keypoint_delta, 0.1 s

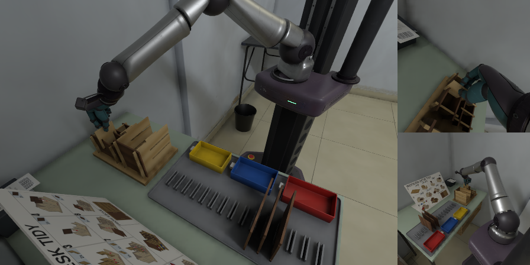R -354 421 527, -5 100 -2, -89 -4 45, 0, tips 15 40 124, 21 55 125, 4 54 123, -10 40 66, -21 39 59. Base. Camera 558, -3 66 75, 100 5 0

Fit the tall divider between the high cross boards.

R500504500497500502505500498t501513496i500494498m501495497r500500500l500500500 B500500500
